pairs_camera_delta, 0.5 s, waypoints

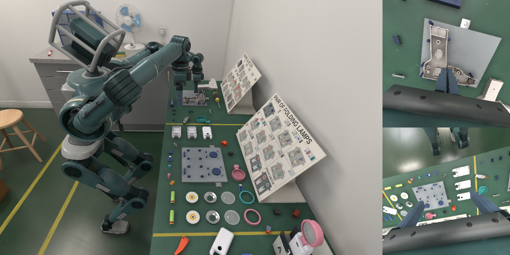R -48 -135 848, -4 79 61, -3 -61 79, 110. L 31 -256 1344, -5 80 60, -3 -60 80, 3. Base. Camera 695, 4 -79 -61

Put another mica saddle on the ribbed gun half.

R: position x=+0 y=+0 z=+0 | L: position x=+41 y=-18 z=+57 rotation rx=+0.2 ry=-0.1 rz=-0.5 grip=+2
